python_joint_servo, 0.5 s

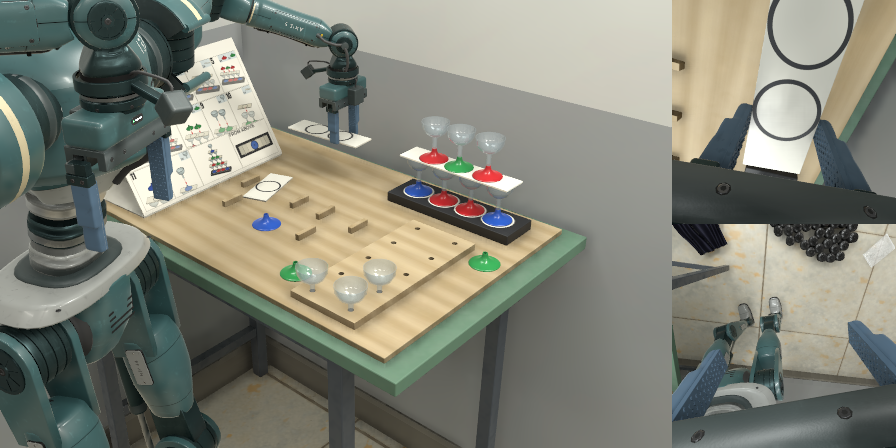R joints -10 126 36 122 -49 88 -134, 319 -268 415, 0 0 -100, 0 -100 0, 110. L joints 84 112 -107 84 -85 68 -47, 184 680 124, 1 0 -100, 29 96 1, 57. Torso joints 503. Base. Camera 804 -887 807, -33 81 -48, 93 37 -1
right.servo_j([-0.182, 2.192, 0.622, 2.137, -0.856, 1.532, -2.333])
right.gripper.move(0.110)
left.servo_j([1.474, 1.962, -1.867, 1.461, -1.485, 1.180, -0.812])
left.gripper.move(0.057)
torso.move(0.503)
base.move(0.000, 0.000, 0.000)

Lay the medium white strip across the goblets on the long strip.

right.servo_j([-0.181, 2.193, 0.623, 2.135, -0.855, 1.533, -2.334])
left.servo_j([1.486, 1.852, -1.555, 1.483, -1.539, 1.505, -0.680])
left.gripper.move(0.046)
